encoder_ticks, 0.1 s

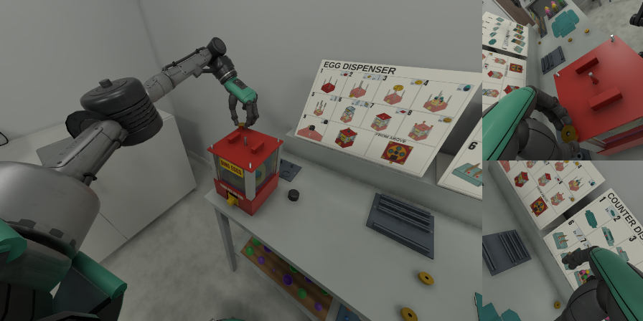R joints 130 94 -102 104 96 -74 -4, 459 -439 1087, -1 1 -100, 96 26 -1, 96, tips 15 -12 123, 24 106 124, 6 106 126, -10 41 66, -22 39 60. L joints 100 32 -83 35 122 -99 -88, 604 262 1026, -2 1 -100, 12 99 0, 23, tips 19 -24 125, 24 -62 125, 6 -62 125, -9 -41 58, -22 -40 52. Torso joints 246. Base. Head 25 34. Camera 133 38 1307, 68 35 -65, 42 -91 -5
3522,3113,890,3231,3144,1205,2005,96,15,-12,123,24,106,124,6,106,126,-10,41,66,-22,39,60,3189,2407,1101,2442,3432,921,1046,23,19,-24,125,24,-62,125,6,-62,125,-9,-41,58,-22,-40,52,246,0,0,2048,2330,2438

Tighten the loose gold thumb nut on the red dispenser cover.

3523,3114,891,3235,3143,1204,2008,96,15,-12,123,24,106,124,6,106,126,-10,41,65,-21,39,60,3192,2401,1093,2432,3437,912,1036,26,18,-24,125,24,-64,125,6,-65,125,-9,-41,58,-21,-41,52,247,0,0,2048,2329,2439
